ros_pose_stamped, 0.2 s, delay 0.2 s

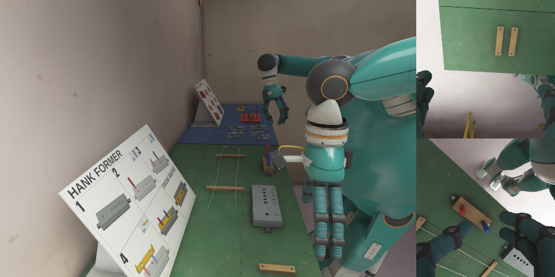R 283 -147 200, -20 13 -97, -69 69 23, 34, tips 0 -26 145, 12 25 147, -12 25 147. L 284 509 203, -1 0 -100, 0 -100 0, 126, tips 0 75 145, 12 -74 147, -12 -74 147. Base. Camera 410 913 494, 14 -93 -33, -99 -14 -3
right_pose: {position: {x: 0.2827, y: -0.1471, z: 0.2000}, orientation: {x: 0.382, y: -0.916, z: -0.100, w: 0.066}}
right_gripper: {position: 0.0336}
right_thumb: {thumb_x: 0.0000, thumb_y: -0.0260, thumb_z: 0.1453}
right_index: {index_x: 0.0115, index_y: 0.0247, index_z: 0.1467}
right_middle: {middle_x: -0.0115, middle_y: 0.0247, middle_z: 0.1467}
left_pose: {position: {x: 0.2837, y: 0.5090, z: 0.2026}, orientation: {x: -1.000, y: -0.001, z: 0.004, w: 0.002}}
left_gripper: {position: 0.1261}
left_thumb: {thumb_x: 0.0000, thumb_y: 0.0751, thumb_z: 0.1454}
left_index: {index_x: 0.0115, index_y: -0.0740, index_z: 0.1466}
left_middle: {middle_x: -0.0115, middle_y: -0.0740, middle_z: 0.1466}
base: {forward: 0.0000, left: 0.0000, turn_left: 0.000}

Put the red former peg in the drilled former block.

right_pose: {position: {x: 0.3141, y: -0.1588, z: 0.1992}, orientation: {x: 0.323, y: -0.946, z: -0.020, w: 0.016}}
right_gripper: {position: 0.0335}
right_thumb: {thumb_x: 0.0000, thumb_y: -0.0262, thumb_z: 0.1453}
right_index: {index_x: 0.0115, index_y: 0.0248, index_z: 0.1462}
right_middle: {middle_x: -0.0115, middle_y: 0.0248, middle_z: 0.1462}
left_pose: {position: {x: 0.2837, y: 0.5090, z: 0.2027}, orientation: {x: -1.000, y: -0.001, z: 0.004, w: 0.002}}
base: {forward: -0.0002, left: 0.0000, turn_left: 0.000}
